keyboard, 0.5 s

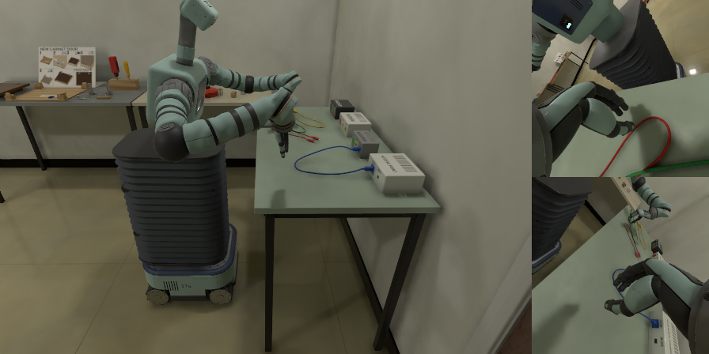R 57 402 865, 10 99 -1, 14 0 99, 26, tips 13 20 105, 20 59 105, 6 59 105. L 46 487 1412, 0 100 0, 74 0 68, 20, tips 13 -23 105, 20 -56 105, 5 -56 105. Base. Camera 1343, 0 50 87, 100 0 0

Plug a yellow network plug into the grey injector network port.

L> a2 f23 s2 e3
